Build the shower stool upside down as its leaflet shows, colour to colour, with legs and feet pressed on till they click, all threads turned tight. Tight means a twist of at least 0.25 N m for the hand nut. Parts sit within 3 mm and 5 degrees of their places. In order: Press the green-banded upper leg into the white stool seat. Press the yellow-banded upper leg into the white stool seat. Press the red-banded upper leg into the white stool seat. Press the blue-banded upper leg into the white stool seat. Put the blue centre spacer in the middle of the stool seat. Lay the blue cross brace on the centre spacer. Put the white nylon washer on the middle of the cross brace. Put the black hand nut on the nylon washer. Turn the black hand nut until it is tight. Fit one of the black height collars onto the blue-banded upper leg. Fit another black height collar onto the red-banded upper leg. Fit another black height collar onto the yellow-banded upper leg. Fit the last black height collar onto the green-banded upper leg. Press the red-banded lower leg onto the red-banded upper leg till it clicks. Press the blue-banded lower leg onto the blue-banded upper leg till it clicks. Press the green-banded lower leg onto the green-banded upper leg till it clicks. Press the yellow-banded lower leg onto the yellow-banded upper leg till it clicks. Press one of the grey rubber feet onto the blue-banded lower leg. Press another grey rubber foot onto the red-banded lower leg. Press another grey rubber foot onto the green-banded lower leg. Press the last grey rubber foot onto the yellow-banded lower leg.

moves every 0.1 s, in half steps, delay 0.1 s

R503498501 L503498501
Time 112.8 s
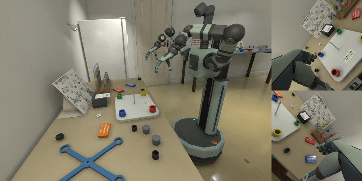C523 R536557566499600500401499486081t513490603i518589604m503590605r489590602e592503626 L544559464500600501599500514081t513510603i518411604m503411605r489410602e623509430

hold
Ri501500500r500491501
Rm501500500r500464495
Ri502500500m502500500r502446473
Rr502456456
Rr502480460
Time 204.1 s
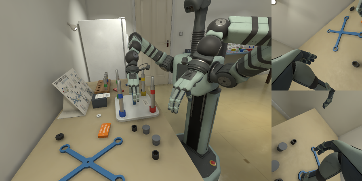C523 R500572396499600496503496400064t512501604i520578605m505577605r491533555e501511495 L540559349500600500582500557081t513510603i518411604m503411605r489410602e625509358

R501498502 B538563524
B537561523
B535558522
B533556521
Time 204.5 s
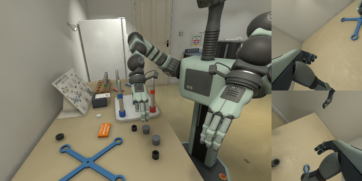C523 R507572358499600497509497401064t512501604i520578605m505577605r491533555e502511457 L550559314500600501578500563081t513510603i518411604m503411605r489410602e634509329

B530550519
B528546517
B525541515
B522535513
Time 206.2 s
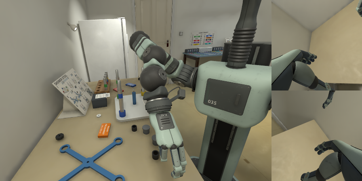C523 R520572312499600496518497402064t512501604i520578605m505577605r491533555e507511405 L567559272500600500572500569081t513510603i518411604m503411605r489410602e651509290

R455522527
R431536541
R421542547502502499500
R414548554
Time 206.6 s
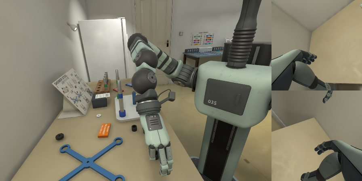C523 R512576316499600496518496402064t512501604i520578605m505577605r491533555e503514410 L567559272499600500572500569081t513510603i518411604m503411605r489410602e651509290

R413546553
R414546552
R413548553503502501500e478538532
R413546553
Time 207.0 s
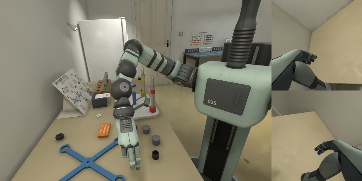C523 R494586327500600497517497402064t512501604i520578605m505577605r491533555e498520418 L566559272499600500572500569081t513510603i518411604m503411605r489410602e651509290

R413546553
R414544552
R413548553503502501500
R416546551
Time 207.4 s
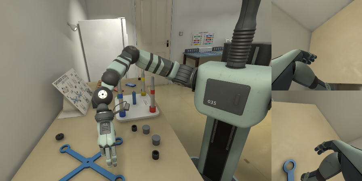C523 R475596337500600498516498401064t512501604i520578605m505577605r491533555e494527424 L566559272500600500572500569081t513510603i518411604m503411605r489410602e651509290

R414546552
R413546550500502500500
R415546549
R421554547
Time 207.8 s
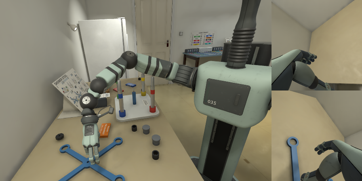C523 R457606348500600499515499401064t512501604i520578605m505577605r491533555e492534424 L566559272500600500572500569081t513510603i518411604m503411605r489410602e651509290

R437558539501502502500
R460558526
R483546511
R498526504500500500500
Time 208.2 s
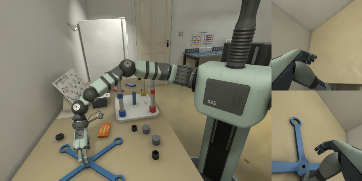C523 R443618356500600500514500401064t512501604i520578605m505577605r491533555e490544420 L566559272500600500572500569081t513510603i518411604m503411605r489410602e651509290

hold
hold
hold
hold
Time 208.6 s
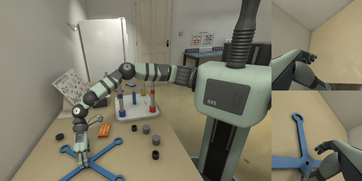C523 R442622356500600500514500401064t512501604i520578605m505577605r491533555e489546419 L566559272500600500572500569081t513510603i518411604m503411605r489410602e651509291

hold
R504496499
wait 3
R500512500
R499526498
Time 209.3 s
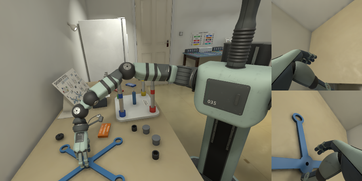C523 R443621356500600500514500401064t512501604i520578605m505577605r491533555e489546419 L566559272500600500572500569081t513510603i518411604m503411605r489410602e651509291

R501532497
R502526499
hold
R501502502
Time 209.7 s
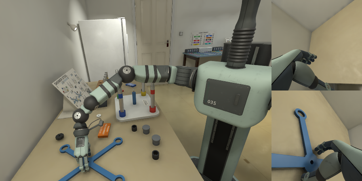C523 R442628356500600500514500401064t512501604i520578605m505577605r491533555e489550417 L566559272500600500572500569081t513510603i518411604m503411605r489410602e651509291

hold
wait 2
R503500501
R503502501
hold
